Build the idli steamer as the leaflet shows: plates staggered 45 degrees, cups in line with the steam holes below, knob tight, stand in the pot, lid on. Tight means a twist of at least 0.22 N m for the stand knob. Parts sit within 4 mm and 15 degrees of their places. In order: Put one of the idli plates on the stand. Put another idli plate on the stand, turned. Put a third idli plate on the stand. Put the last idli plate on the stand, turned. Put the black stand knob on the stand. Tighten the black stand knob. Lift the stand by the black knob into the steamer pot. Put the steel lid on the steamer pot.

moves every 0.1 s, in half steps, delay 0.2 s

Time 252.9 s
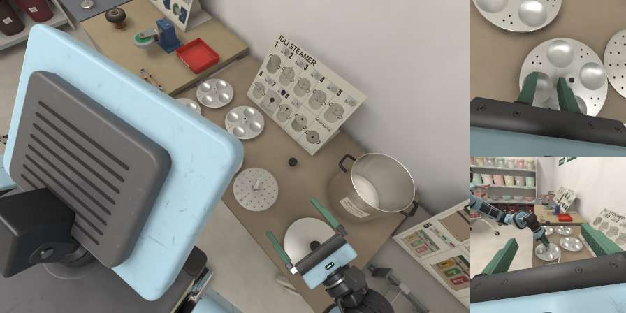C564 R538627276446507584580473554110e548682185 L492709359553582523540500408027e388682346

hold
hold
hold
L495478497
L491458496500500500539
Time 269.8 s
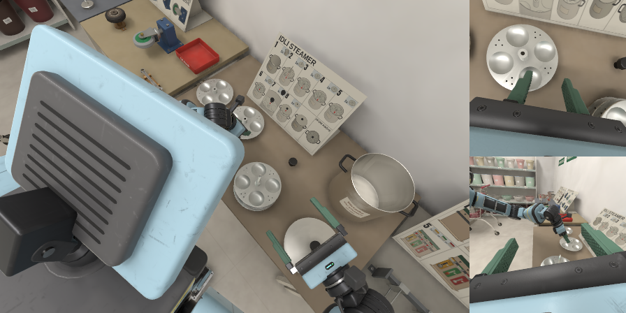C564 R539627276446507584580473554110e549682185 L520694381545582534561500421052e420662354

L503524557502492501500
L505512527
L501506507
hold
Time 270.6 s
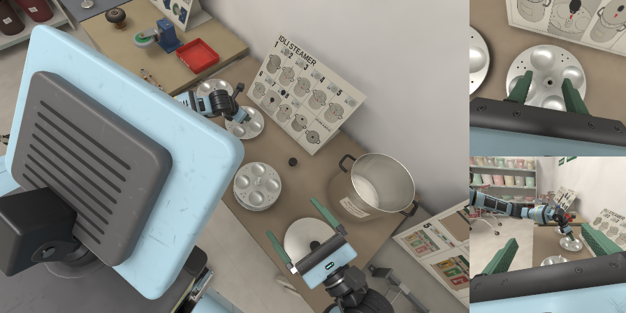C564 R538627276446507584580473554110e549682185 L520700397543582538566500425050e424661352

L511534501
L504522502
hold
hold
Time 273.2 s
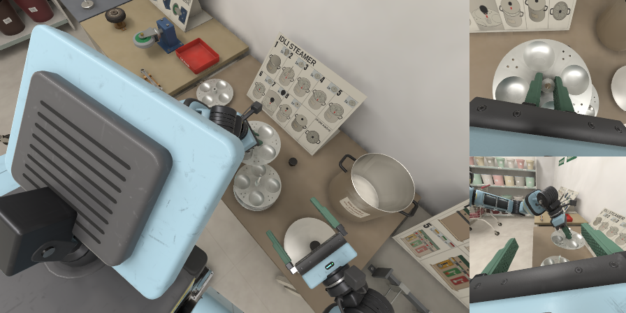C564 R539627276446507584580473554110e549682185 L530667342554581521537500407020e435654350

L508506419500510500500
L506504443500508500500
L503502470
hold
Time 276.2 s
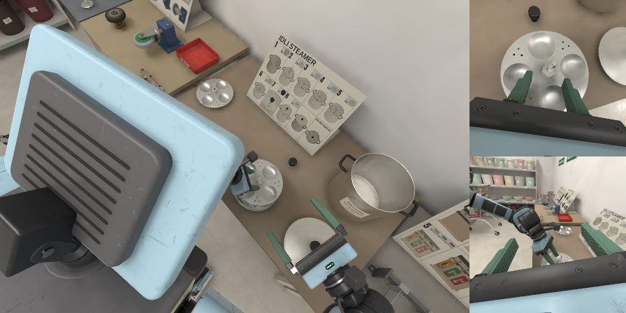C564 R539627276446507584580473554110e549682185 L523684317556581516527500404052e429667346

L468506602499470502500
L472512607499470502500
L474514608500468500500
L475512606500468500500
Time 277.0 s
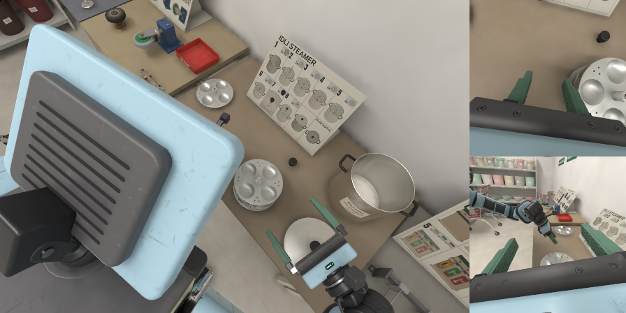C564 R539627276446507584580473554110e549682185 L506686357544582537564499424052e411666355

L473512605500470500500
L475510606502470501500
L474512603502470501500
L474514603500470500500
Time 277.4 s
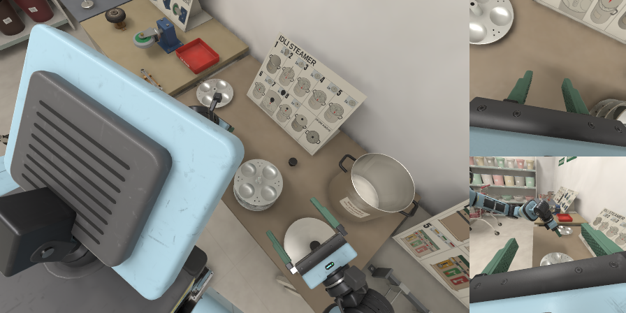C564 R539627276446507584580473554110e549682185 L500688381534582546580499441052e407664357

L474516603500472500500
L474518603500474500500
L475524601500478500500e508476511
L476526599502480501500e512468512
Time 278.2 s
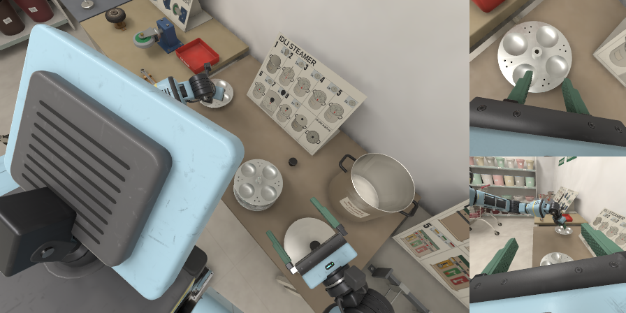C564 R539627276446507584580473554110e549682185 L487698425515582555597500474052e412656359

L494508526e513486502
hold
L500500500502500501500
hold
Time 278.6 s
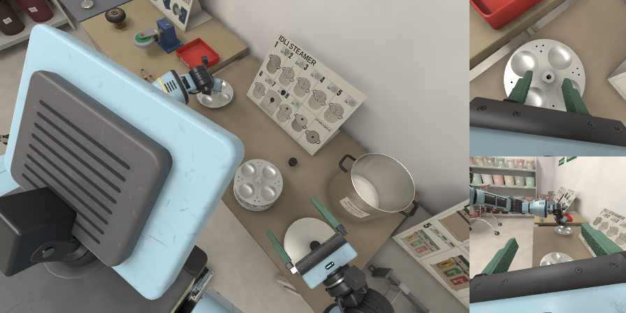C564 R539627276446507584580473554110e548682185 L485701435512582556598500479052e415653359

hold
L506516510500500500491
L513534520500500500482
L514538518
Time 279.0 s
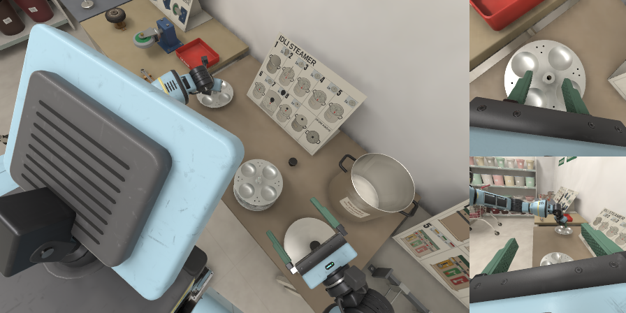C564 R539627276446507584580473554110e548682185 L485701435512582556598500479049e417653359

L508532511e524492492
L502520505
hold
hold
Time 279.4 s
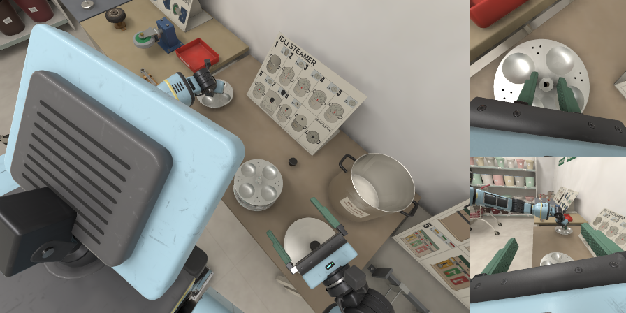C564 R539627276446507584580473554110e549682185 L487709438512582556598500479034e423652357

L500498500500500500479
hold
L500500500
hold
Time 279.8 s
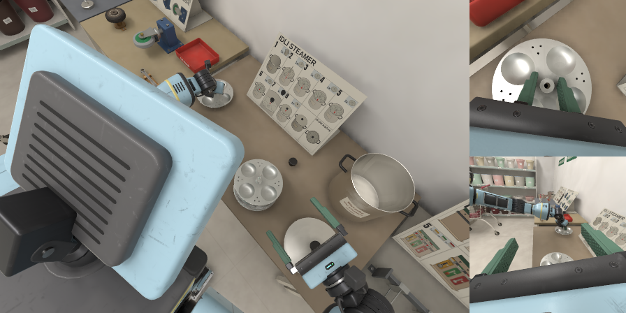C564 R539627276446507584580473554110e549682185 L487709438512582556598500479024e423652357

hold
hold
L504476487499504497490
L512452470499510497500
L520440445500518500500
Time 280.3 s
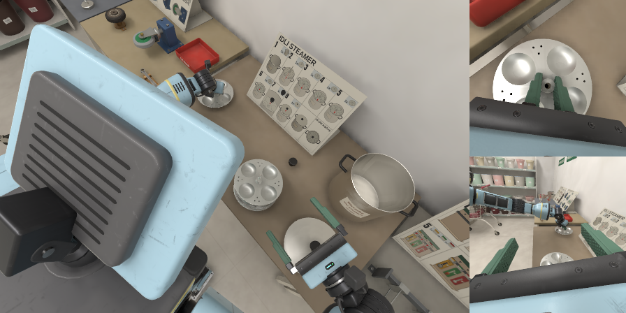C564 R539627276446507584580473554110e549682185 L487708438512582556598500479020e421652358

L531442419499524502500
L537444407500528500500
L538444405500530500500
L535446406500530500500
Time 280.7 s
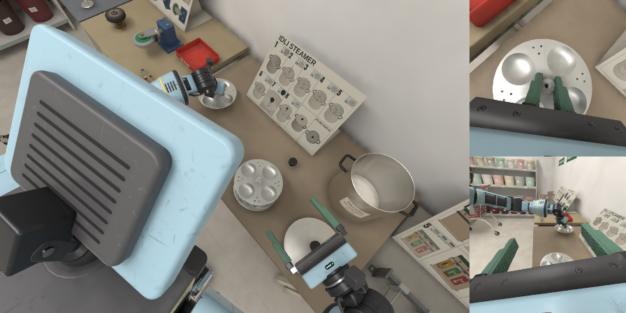C564 R538627276446507584580473554110e549682185 L493696424520582554594500465020e412652361

L537444407500528500500
L538444405500528500500
L538444405499530502500
L538444405499530502500
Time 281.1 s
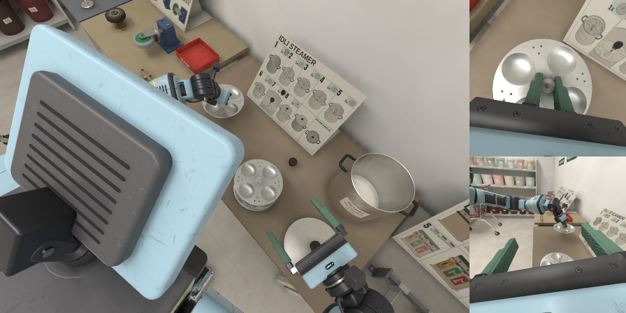C564 R538627276446507584580473554110e549682185 L501684404532582548584500445020e409650362

L539446403498530499500
L538452400498528499500
L539460399500528500500
L540472395500528500500
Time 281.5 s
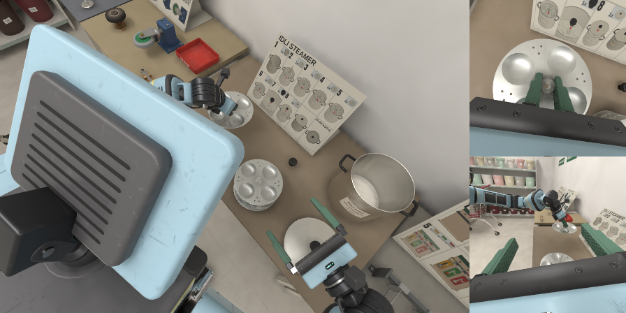C564 R539627276446507584580473554110e549682185 L509672383541582540570500428020e413647362

L538482394500526500500
L539492392500524500500
L539500392500524500500
L539506392500524500500
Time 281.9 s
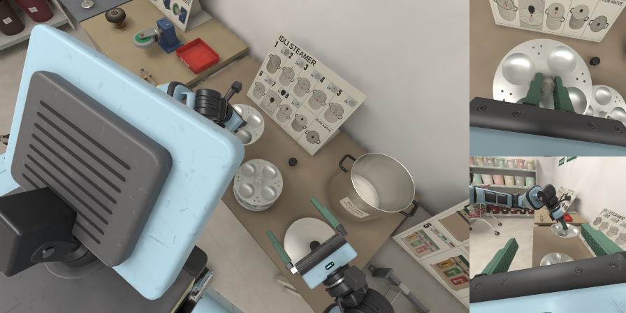C564 R539627276446507584580473554110e549682185 L518667361548582531554500416020e422646359

L539506392500524500500
L539504392498524499500
L537504398498524499500
L530504417500518500500
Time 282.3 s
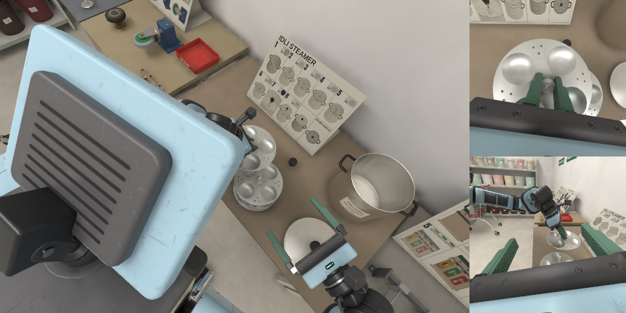C564 R539627276446507584580473554110e549682185 L528668337553582522538500407020e433648353

L521504439500512500500
L510502470500508500500
hold
L499498502
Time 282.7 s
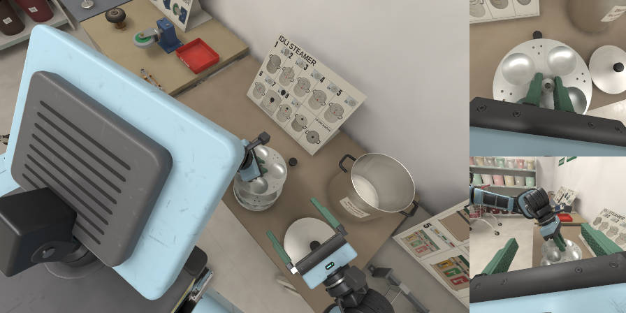C564 R539627276446507584580473554110e549682185 L534669321555582515526500403020e440648348

hold
L501500498
L502510496500498500500
L500522496
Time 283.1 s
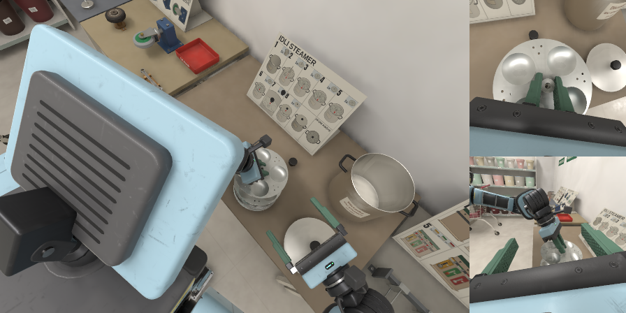C564 R539627276446507584580473554110e549682185 L534669321555582514525500403020e440648348

L500526496
L501524498
L500528500
L500534500
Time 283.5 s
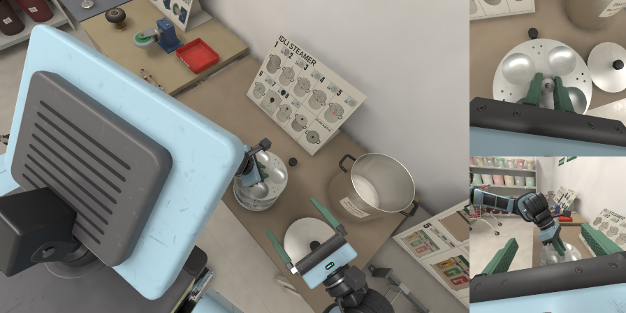C564 R539627276446507584580473554110e549682185 L534673320555582515526500404020e440650348

L500538500
L500538500
L500528500
L500518500500500500522
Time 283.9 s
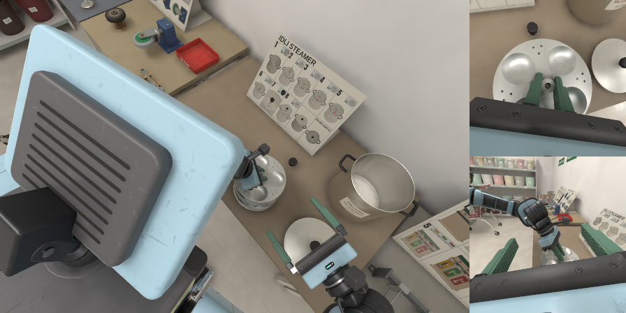C564 R539627276446507584580473554110e549682185 L534681320555582515526500404020e438655347

hold
hold
hold
hold
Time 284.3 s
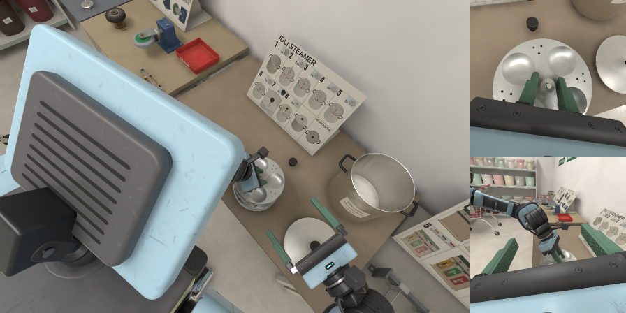C564 R539627276446507584580473554110e549682185 L534684320555582515526500404042e438656347

hold
R509520522488498492495 L478482494500500500505
R517540546477498482487 L456464490500500500510
R525554563469496476500 L439452497500496500500
R528562570463496471492 L428450505500494500500
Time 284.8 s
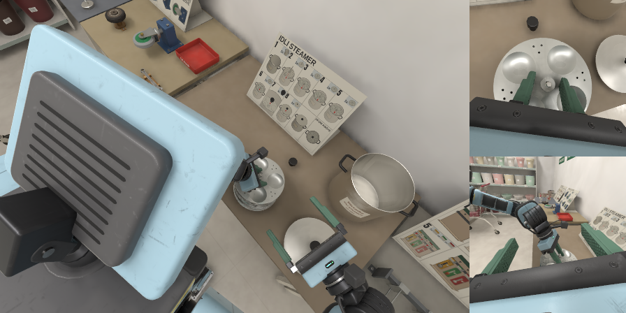C564 R540630279445514583578473556099e554677185 L531681319555582515526500403050e436655349

R531562569463496471500 L427454518500490500500
R530558561467498473500 L433464532500484500500
R532558558467498473492e538470577 L435470542499480502500
R533560565465496472500e528496612 L427468549499478502500
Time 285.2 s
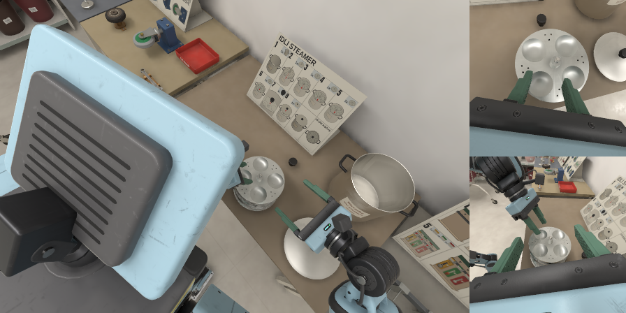C564 R545643294448545573570473566089e568659192 L516671321555581519532500405052e427652355

R533564574461496470492e523492627 L420466554500478500500
R536568576459496466500 L416464557500476500500e432462538
R538568577457494465492 L414462558499476502503e424440541
R539568575459494466500 L414462558499476502500e417432537
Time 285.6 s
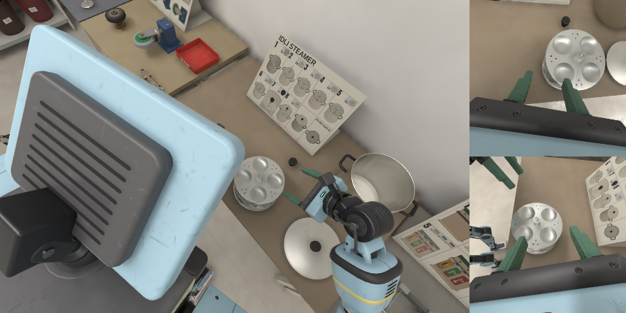C564 R552656308459573555562478575073e573657217 L500664331551581527547499412052e415648362

R537570574460496467495 L414462558499474502500e415440528
R536572571463496471500 L415462556501476503500e412438521
R535574569468496473500 L415460556500476500500e410448511
R533580565474498476500 L413462555500474500500e411466503
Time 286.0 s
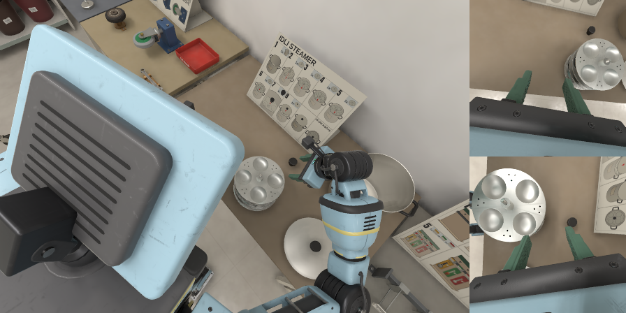C564 R560672325478593528554488583060e570652243 L481655343545582536563499422055e396634368

R531580564478498480500 L413460555499476502500e408462497
R528584561481498484500 L415464554499476502500e404456491
R525582554485498486500 L417466555500476500500e406464483
R520566545490498488500 L415474556500478500500
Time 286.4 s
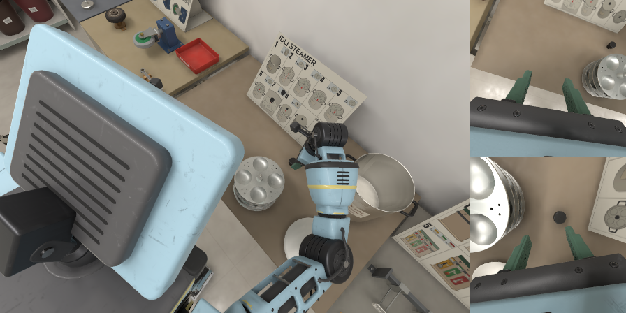C564 R567689339492599508551497586060e560649262 L461646355538582543576499435055e375625367

R515550534493498492500 L410484556499480502500
R507530521 L407498557501480503500
L409510558502482501500
L413520555500484500500
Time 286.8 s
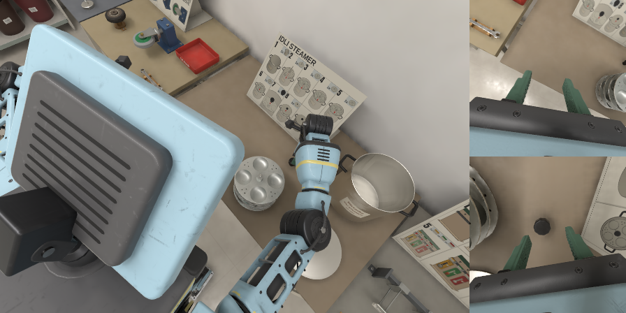C564 R571702348499600499549501587060e551646274 L442642367530582549586499448055e354624360

L416526553500486500500
L431524544500490500500
L450518534500492500500
L473510518
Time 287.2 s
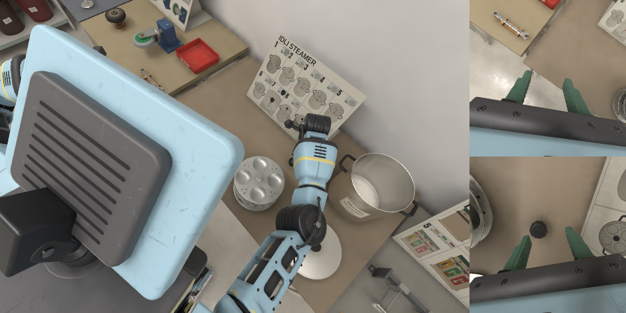C564 R571703348500600500549500587060e551646274 L423646379524582552591500458055e335624347

hold
hold
hold
R490504488499500497497
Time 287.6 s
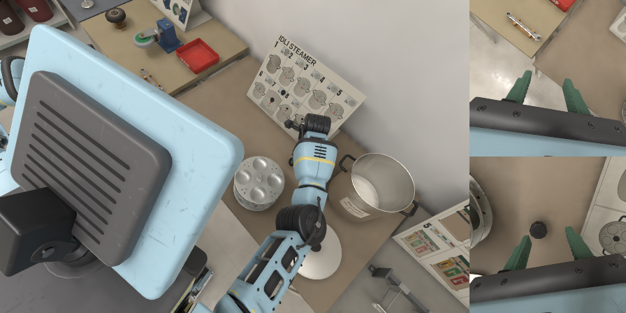C564 R571703348500600500549500587060e551646274 L418648382523582553592499460055e332624344

R481512480499500497491
R484524483
R493532492500500500494
R496534498
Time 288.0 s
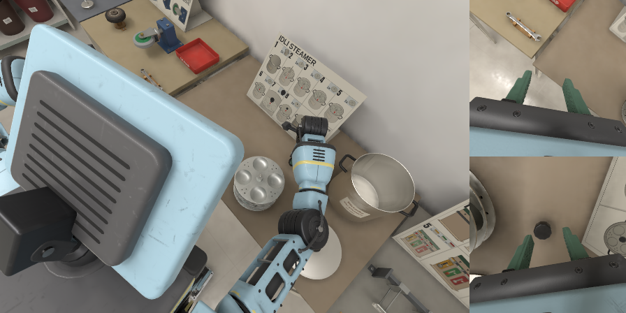C564 R569705345501600500549500587051e553650270 L418648382523582553592500460055e332624344

R500528500
R500514500
hold
hold
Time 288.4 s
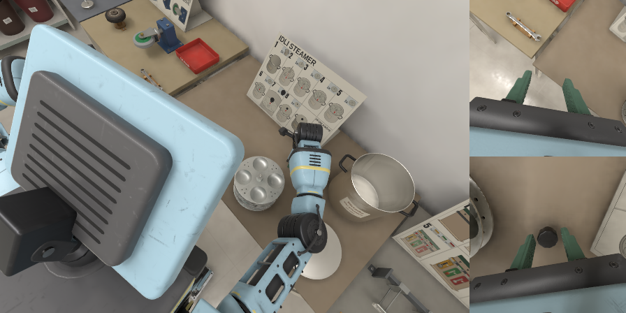C564 R568711345501600500549500587045e552653269 L418648382523582553592500461055e332624344

R500500500500500500478
hold
hold
hold
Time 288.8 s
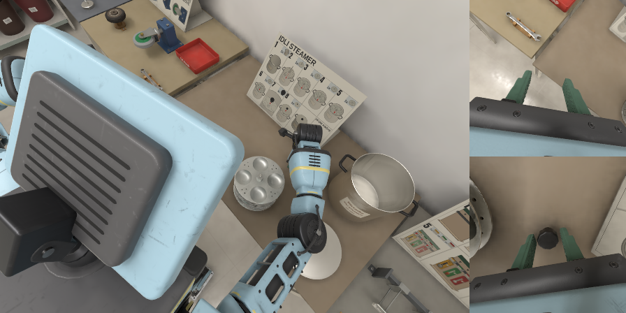C564 R568711345501600500549500587033e552653269 L418648382523582553592500461055e332624344

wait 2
R500478500
R500452500
R499426502
R498414499
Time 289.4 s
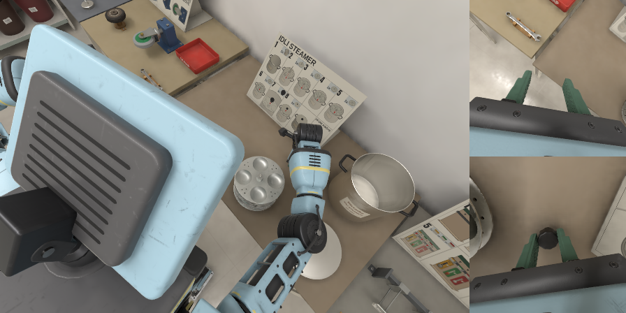C564 R568708345501600500549500587033e554651269 L418648382523582553592500460055e332624344

R498406499
R500406500499500502500
R499406502
R498406499
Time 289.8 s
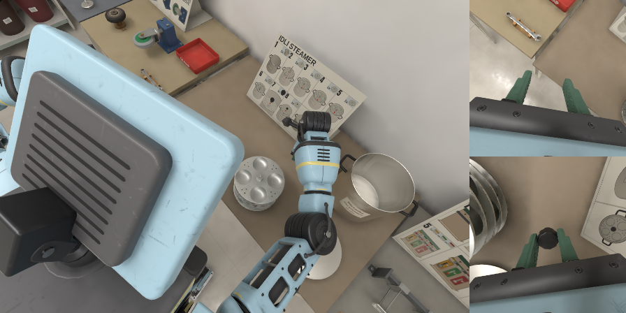C564 R568689345501600500549499587033e556642269 L418648382523582553592500460055e332624344

R498408499
R500412500e502440505
R499432502e502442501
R500452500e502452501
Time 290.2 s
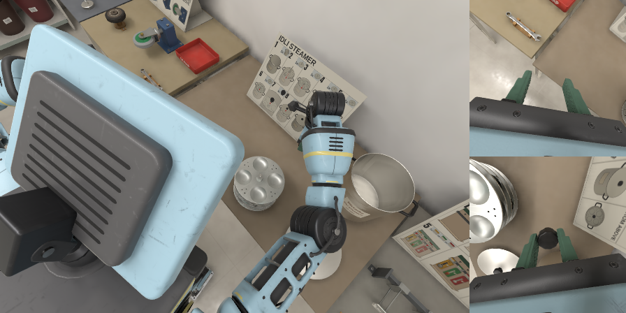C564 R568669345501600500549500587033e557631271 L418648382523582553592500461055e332624344

R501476498
hold
hold
hold
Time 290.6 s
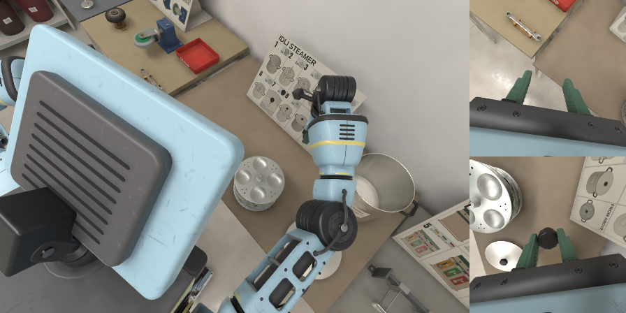C564 R568660345501600499549500587033e557624271 L418648382523582553592500461055e332624344

R500498500 L500498500
R500484500503502499500e499482497 L500486500e502492501
R500462500e495454493 L500468500503500499500e503482499
R500444500503500499500e487432494 L499452497e501472498
R498440499e481428497 L499444497501500498500e506472501
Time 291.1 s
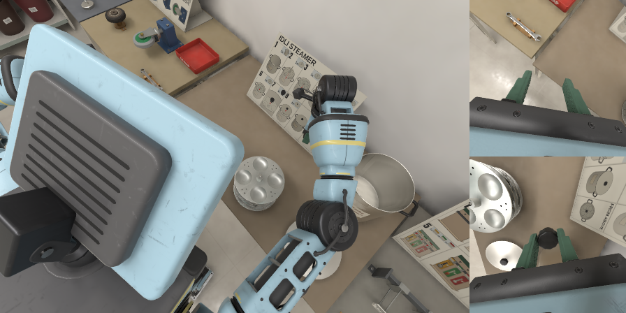C564 R568657345501600500550499587033e557619270 L418645382523582553592500461055e332622344

R500444500503500499500e479434498 L498446499e506474501
R500454500e471440499 L500454500e507474499
R500458500e461436503 L500458500e507470495
R500468500e448438510 L502466501e506474492
